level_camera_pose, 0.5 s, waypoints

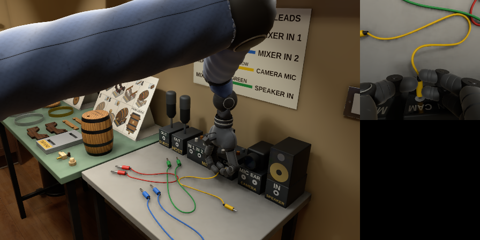R 138 556 891, -1 100 -1, -56 0 83, 3, tips 0 -15 158, 15 7 160, -15 13 160. Camera 595, 0 37 93, 100 0 0
R534639473499600499444500583003t500500500i500500500m500500500

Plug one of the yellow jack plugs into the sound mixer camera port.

R537639475508599511430497572000t500509495i500491495m500492496
